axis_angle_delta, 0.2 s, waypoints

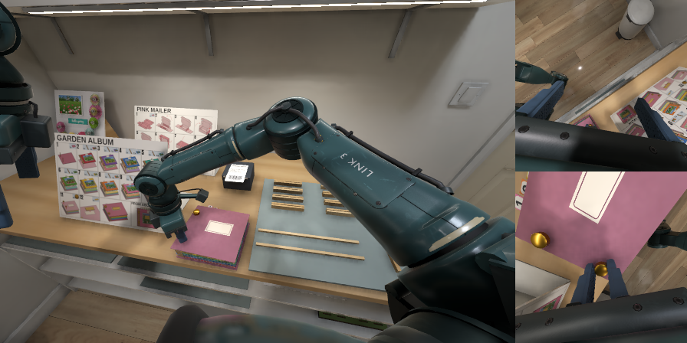R 451 79 70, 0 0 -100, -98 -18 0, 19. L 399 238 340, -9 36 -93, 97 24 0, 108. Base. Camera 111 -30 513, 75 -27 -61, -34 -94 0

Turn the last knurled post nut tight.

right position: 0.0 0.0 0.0; rotation: 0.00 0.00 1.00 44.2; gripper: 2.7
left position: 0.0 0.0 0.0
base: 0.0 0.0 0.0
